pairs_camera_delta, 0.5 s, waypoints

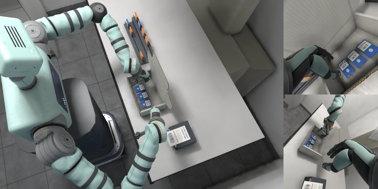R 64 106 997, 15 32 94, 1 -95 32, 26, tips 13 20 104, 18 59 106, 4 59 105. L -2 -75 1245, -21 43 88, -92 22 -33, 40, tips 13 -13 104, 18 -66 106, 4 -65 105. Base. Camera 1217, -1 -37 -93

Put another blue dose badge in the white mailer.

R: position x=+0 y=+0 z=+0 rotation rx=-0.1 ry=+0.0 rz=+0.0 grip=+1 thumb thumb_x=+0 thumb_y=+0 thumb_z=+0 index index_x=+0 index_y=+0 index_z=+0 middle middle_x=+0 middle_y=+0 middle_z=+0 | L: position x=-33 y=-97 z=-11 rotation rx=+3.6 ry=+9.1 rz=-4.1 grip=-18 thumb thumb_x=+0 thumb_y=-9 thumb_z=+0 index index_x=+0 index_y=+8 index_z=+0 middle middle_x=+0 middle_y=+6 middle_z=+0 | base forward=+0 left=+0 turn_left=+0.0
